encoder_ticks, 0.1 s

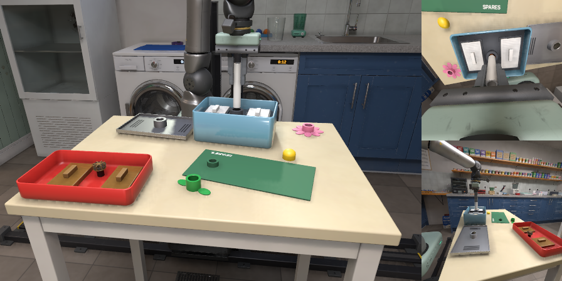R joints -63 1 -38 105 1 74 32, 400 177 164, 0 0 -100, -12 -99 0, 20. Torso joints 320. Camera 1230 224 360, -90 -13 -41, -14 99 -1
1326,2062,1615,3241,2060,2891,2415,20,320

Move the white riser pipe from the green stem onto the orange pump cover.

1329,2066,1615,3248,2062,2883,2412,0,320
